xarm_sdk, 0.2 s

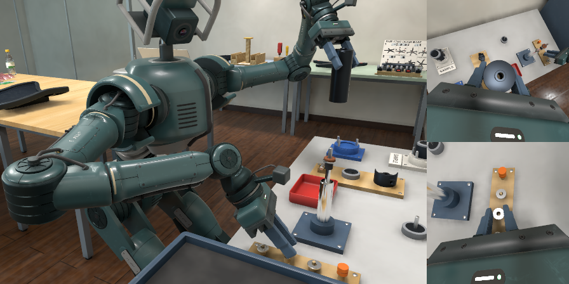R 469 -252 828, 62 15 -77, 25 -97 2, 23. L 472 182 1116, 53 -37 -76, -57 -82 0, 49. Base. Camera 610 -804 1245, -45 82 -35, 88 47 -1
right.set_servo_cartesian([469.3, -251.5, 828.4, 178.6, -39.3, 15.6])
right.set_gripper_position(181)
left.set_servo_cartesian([472.2, 181.7, 1116.0, -179.7, -40.3, -35.0])
left.set_gripper_position(379)
base.move(0.0, 0.0, 0.0)

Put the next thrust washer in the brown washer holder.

right.set_servo_cartesian([468.5, -252.0, 821.4, 178.6, -39.4, 15.6])
right.set_gripper_position(167)
left.set_servo_cartesian([471.8, 181.7, 1117.0, -179.7, -40.4, -35.0])
left.set_gripper_position(293)
base.move(-0.2, 0.0, 0.0)
